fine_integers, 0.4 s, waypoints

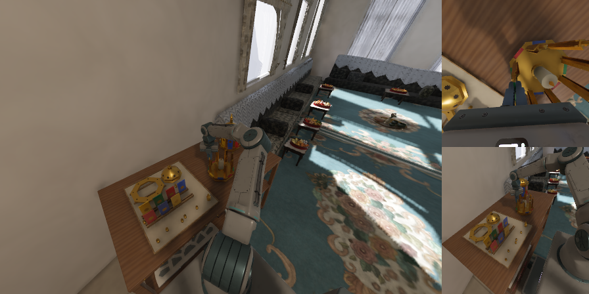R 567 -323 135, 0 -1 -100, -71 -71 1, 3. Base. Camera -13 121 796, 58 -54 -61, -68 -74 1
56696,-32271,13544,28974,-11977,-8,283,0,0,0

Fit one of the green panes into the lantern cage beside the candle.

56614,-32293,13449,29062,-12018,-48,2983,-2,0,2
